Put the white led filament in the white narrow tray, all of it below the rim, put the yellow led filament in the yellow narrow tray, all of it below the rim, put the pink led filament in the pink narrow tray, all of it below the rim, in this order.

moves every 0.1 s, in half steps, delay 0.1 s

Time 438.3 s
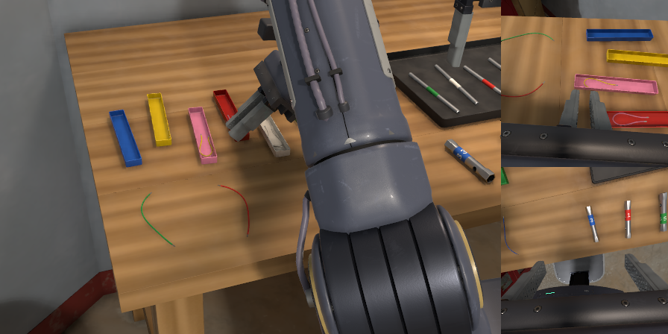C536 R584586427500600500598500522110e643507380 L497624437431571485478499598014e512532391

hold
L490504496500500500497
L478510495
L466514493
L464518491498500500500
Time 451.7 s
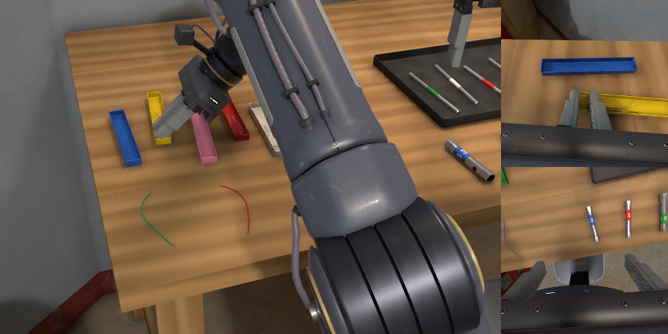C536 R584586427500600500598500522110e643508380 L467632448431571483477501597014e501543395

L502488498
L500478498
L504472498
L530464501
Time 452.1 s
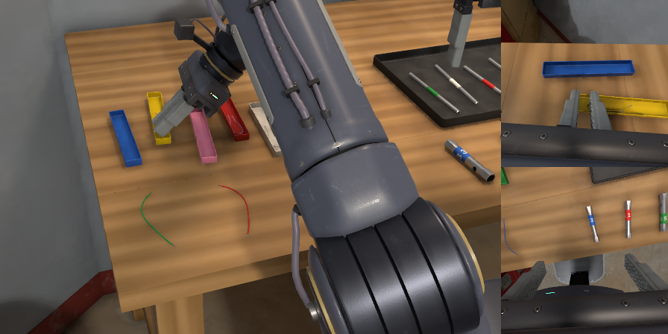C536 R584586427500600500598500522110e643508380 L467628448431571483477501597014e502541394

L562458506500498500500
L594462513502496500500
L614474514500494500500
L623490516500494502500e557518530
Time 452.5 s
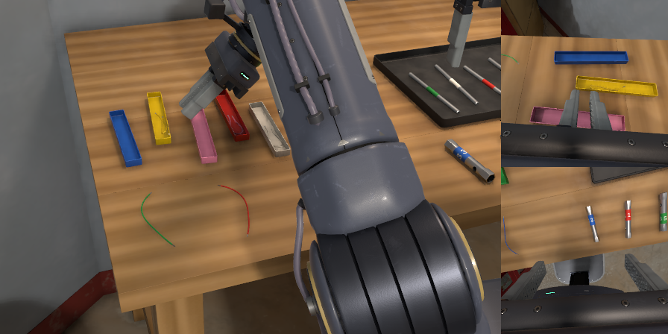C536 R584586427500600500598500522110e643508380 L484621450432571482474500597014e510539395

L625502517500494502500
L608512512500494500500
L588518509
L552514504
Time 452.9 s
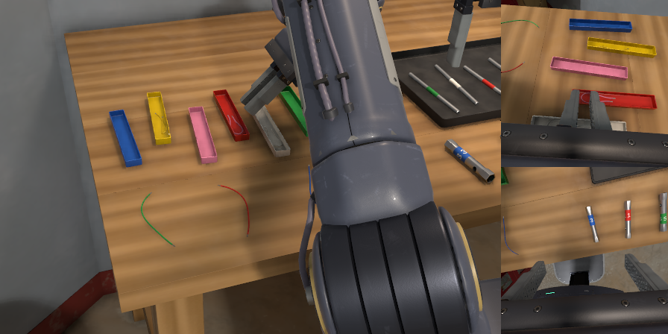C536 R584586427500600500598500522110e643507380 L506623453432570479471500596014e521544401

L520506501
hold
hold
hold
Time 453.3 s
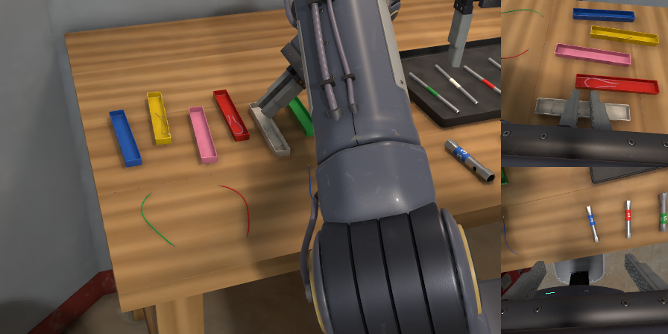C536 R584586427500600500598500522110e643507380 L509624454432570479471500596014e523545402

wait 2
L498498500
hold
L498500498
hold
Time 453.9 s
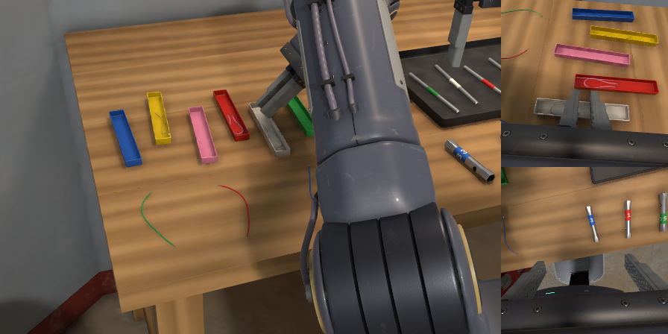C536 R584586427500600500598500522110e643507380 L509624454432570479471500596014e523545402

hold
L490504496500498500497
L478508493
L468514489500500500500
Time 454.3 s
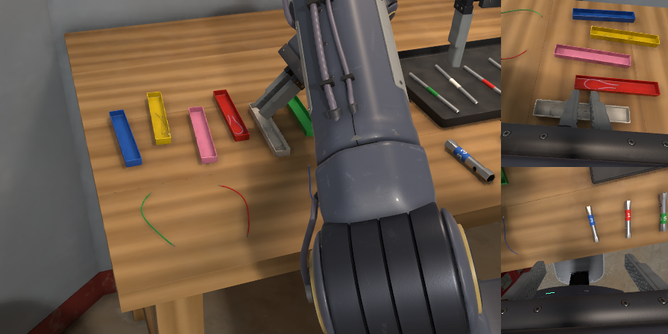C536 R584586427500600500598500522110e643507380 L507625453432570478470500595014e522545402

L464516489
L464518489
L470520491
L478518491
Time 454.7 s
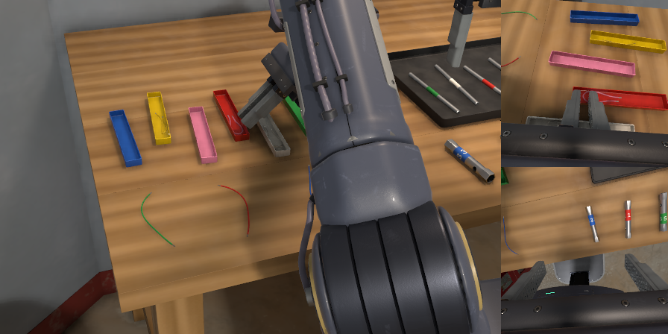C536 R584586427500600500598500522110e643507380 L500629451432570479470500596011e518545401

L488512494
hold
L498500498
L500500500
hold
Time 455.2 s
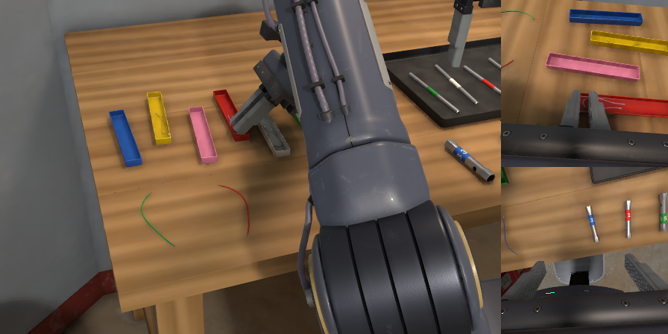C536 R584586427500600500598500522110e643507380 L498631451432570479471500596011e517546401

hold
L502502498502500500500
L502506498
L502506498
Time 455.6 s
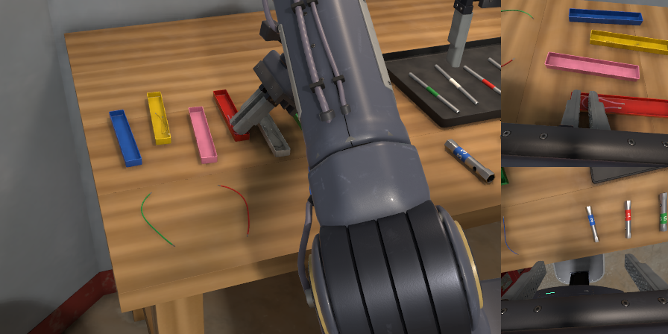C536 R584586427500600500598500522110e643507380 L498632451432571479470500596011e517546402

hold
L500502498
L500502498500502498497
hold
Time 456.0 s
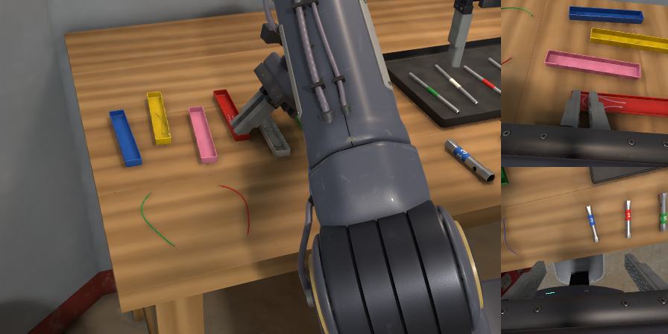C536 R584586427500600500598500522110e643507380 L498632451432570479471500596011e517546402

hold
hold
L500500498500500500497
hold
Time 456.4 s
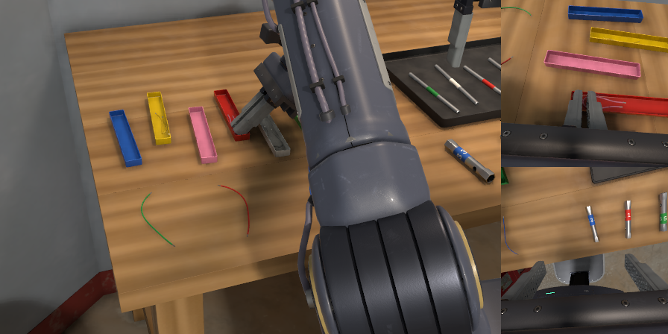C536 R584586427500600500598500522110e643507380 L498632451432571480471500596001e517546402

hold
hold
hold
hold
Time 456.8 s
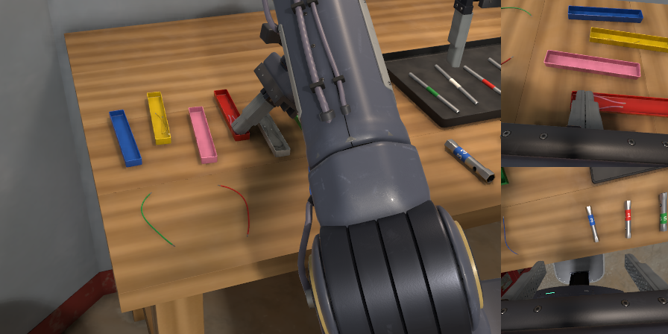C536 R584586427500600500598500522110e643507380 L498632451432571480471500596000e517546402

hold
hold
hold
hold
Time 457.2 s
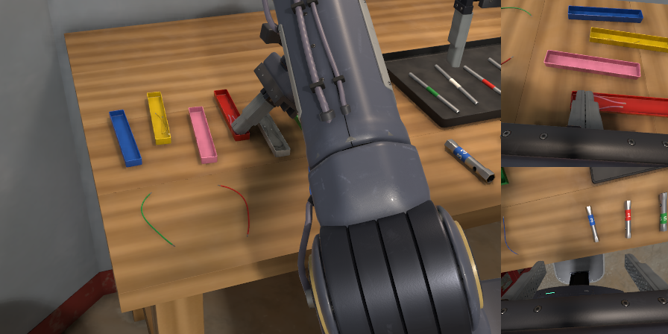C536 R584586427500600500598500522110e643507380 L498632451432571480471500596000e517546402

hold
hold
L500492500
L498482502
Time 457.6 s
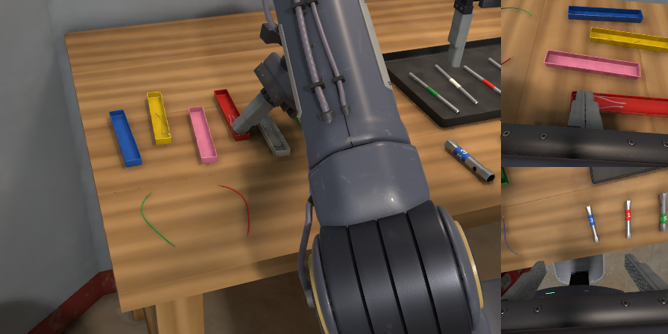C536 R584586427500600500598500522110e643507380 L498632451432571480471500596000e517546402

L496468512
L493458520
L493452528
L491448532
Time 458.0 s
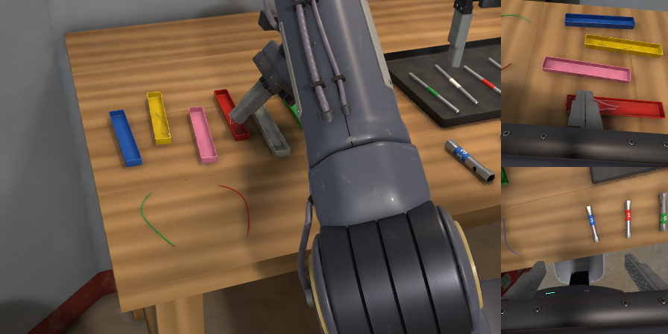C536 R584586427500600500598500522110e643507380 L497625454432571480471500596000e518545401

L491450530
L491454526
L487460518
L484470509
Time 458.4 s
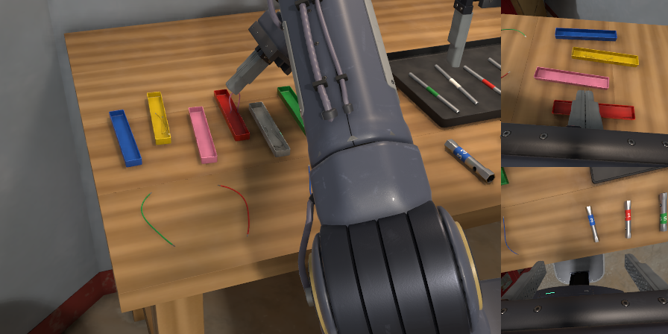C536 R584586427500600500598500522110e643507380 L495616461433571480471500596000e519545401

L480480503502502500500
L478488499502504500500
L476494495500504502500
L476498493500504502500e480498495
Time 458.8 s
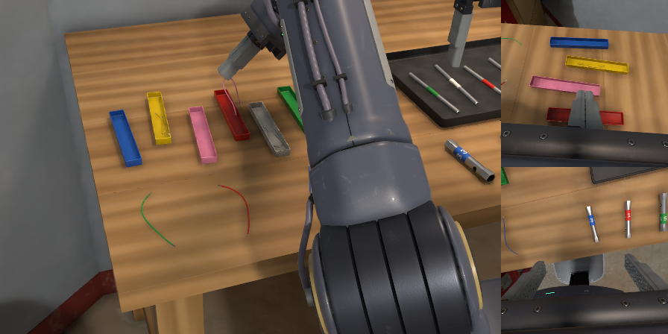C536 R584586427500600500598500522110e643507380 L491612462432571481473499596000e517543400

L476502493500504500500
L476502493
L478500493500504500500
L482498493
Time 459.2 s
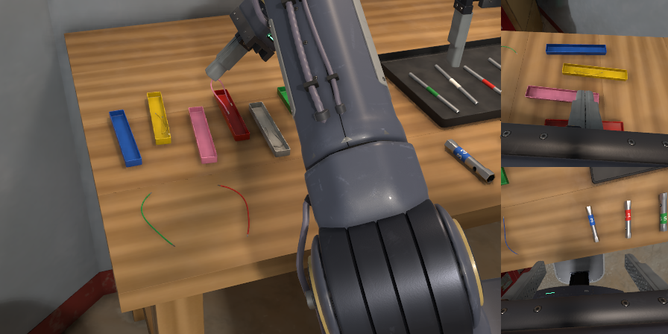C536 R584586427500600500598500522110e643507380 L486613461432571483475500597000e513542398

L484498495500502500500
L486498495500502500500
L488498496
L490498496500502500500
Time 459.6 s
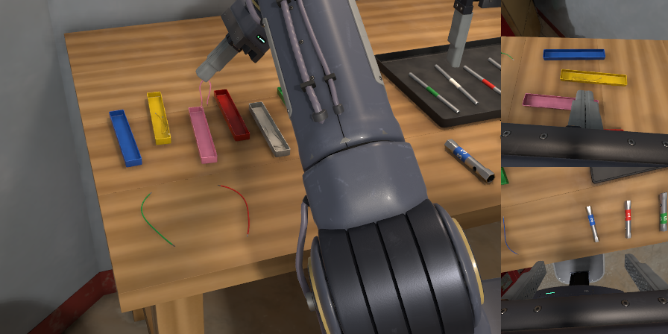C536 R584586427500600500598500522110e643507380 L483612460431571484477500597000e511541397

L492498496
hold
L498498498
hold
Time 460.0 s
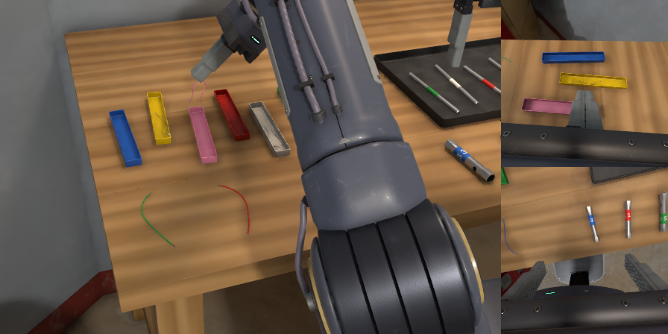C536 R584586427500600500598500522110e643507380 L482612460431571484478500597000e511541397

hold
L500500498
hold
hold
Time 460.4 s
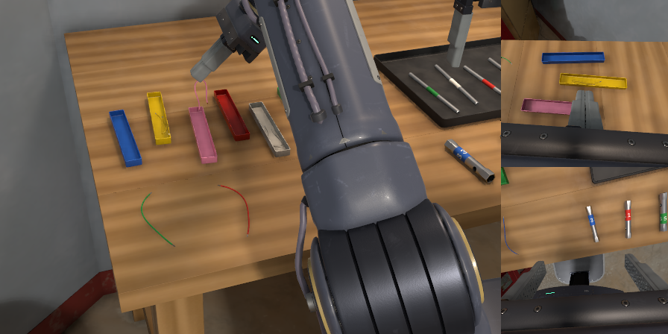C536 R584586427500600500598500522110e643507380 L481613460431571484478500597000e511541397

hold
hold
hold
hold
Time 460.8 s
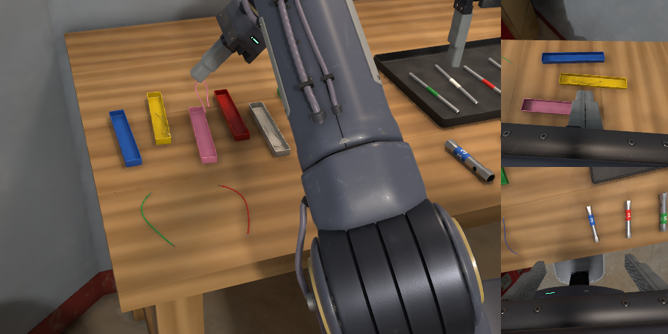C536 R584586427500600500598500522110e643507380 L481613460431571484478500597000e511541397

hold
hold
hold
hold
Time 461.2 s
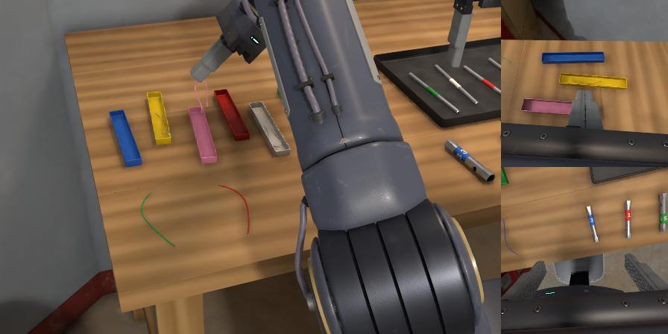C536 R584586427500600500598500522110e643507380 L481613460431571484478500597000e511541397

hold
hold
hold
hold
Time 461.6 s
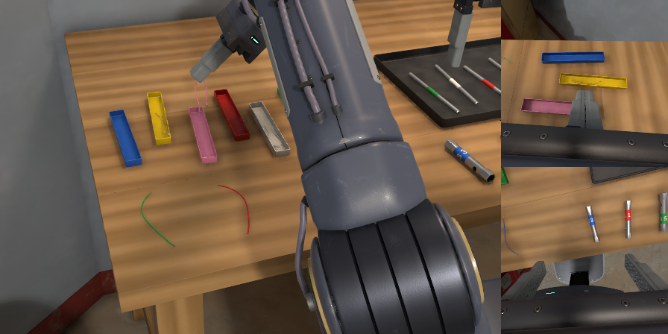C536 R584586427500600500598500522110e643507380 L481613460431571484478500597000e511541397

hold
hold
hold
hold
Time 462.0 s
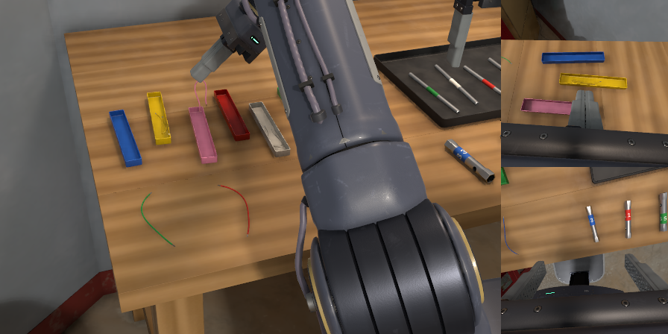C536 R584586427500600500598500522110e643507380 L481613460431571484478500597000e511541397

hold
hold
hold
hold
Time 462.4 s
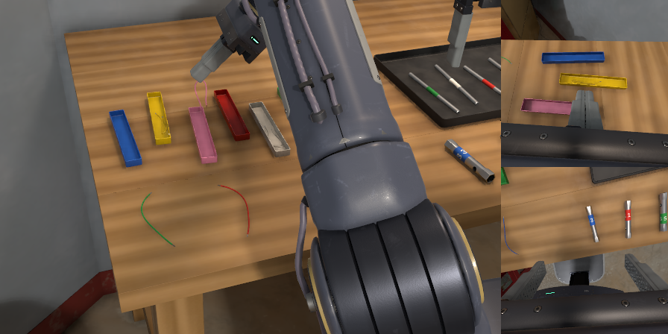C536 R584586427500600500598500522110e643507380 L481613460431571484478500597000e511541397

hold
hold
hold
hold
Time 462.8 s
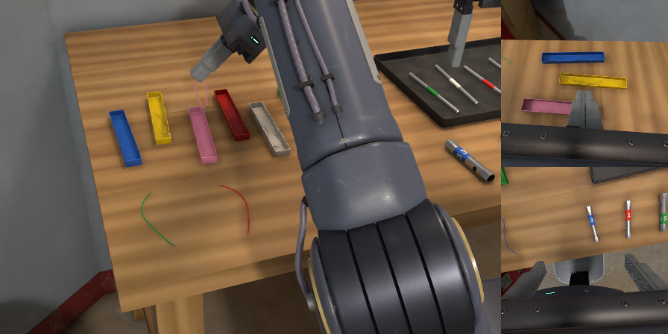C536 R584586427500600500598500522110e643507380 L481613460431571484478500597000e511541397

L498500496500502500500
L496502496
L494504496
L494506496
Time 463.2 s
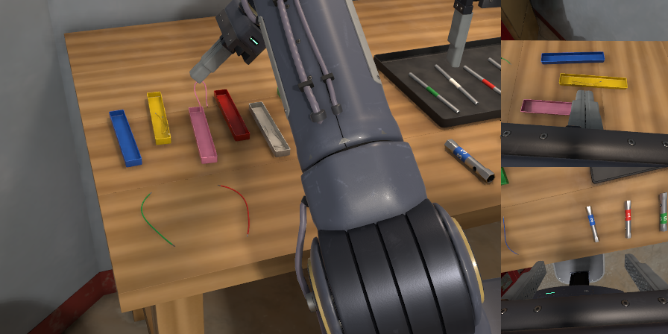C536 R584586427500600500598500522110e643507380 L481613459431571485479500598000e510541397

L494506494
L494504494
L494502494
L496500494
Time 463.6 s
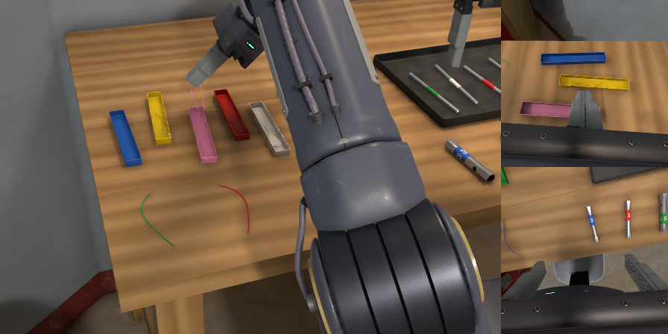C536 R584586427500600500598500522110e643507380 L479614459431571485478500598000e509541396

L498500492
L498500492
L498500490
L500498490
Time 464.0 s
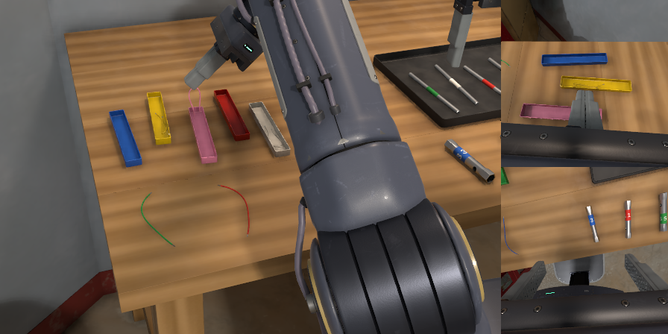C536 R584586427500600500598500522110e643507380 L479615458431571485479500598000e509540396

L503500486
L505502480
L507508474
L509514468
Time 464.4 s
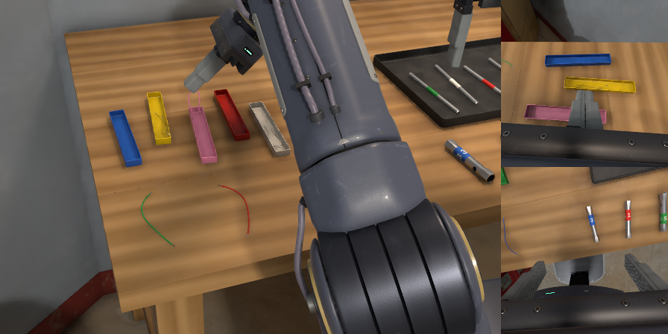C536 R584586427500600500598500522110e643507380 L479615454431571485479500598000e508538394

L511520460
L512524454
L516528455
L518530455
